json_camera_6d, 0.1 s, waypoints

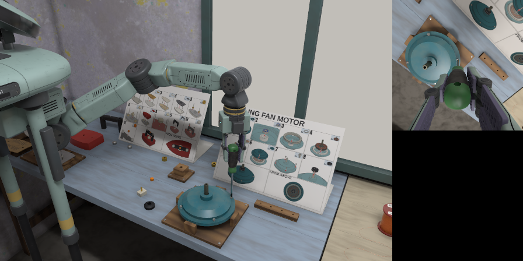R 115 77 1049, 2 88 47, 98 -10 16, 31. Base. Camera 1569, -2 -88 -47
{"arm": {"position": [0.115, 0.077, 1.049], "rotation": [-0.185, -0.459, 0.869, 0.983, -0.103, 0.155], "gripper": 0.031}, "base": [0.000, 0.000, 0.000]}

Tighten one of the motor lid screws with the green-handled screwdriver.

{"arm": {"position": [0.116, 0.080, 1.050], "rotation": [-0.311, -0.442, 0.842, 0.950, -0.160, 0.267], "gripper": 0.022}, "base": [0.000, 0.000, 0.000]}
